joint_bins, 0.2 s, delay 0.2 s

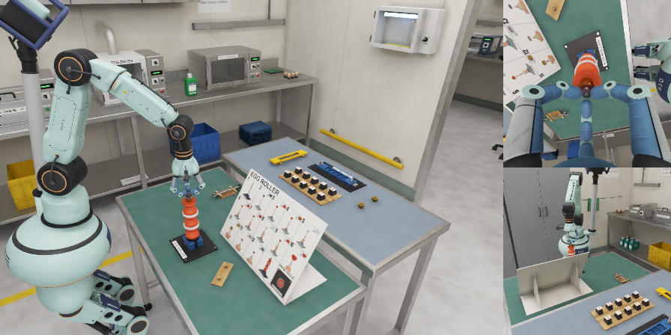R joints 34 6 116 6 51 -168, 326 -224 243, 1 -1 -100, -64 77 -1, 15, tips 0 -17 132, 14 6 132, -12 6 132. Torso joints 262. Base. Camera -50 -1179 902, 49 72 -48, 83 -56 1

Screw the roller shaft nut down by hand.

128 128 128 128 128 128 35 128 128 128 128 128 128 128 129 129 128 128 128 128
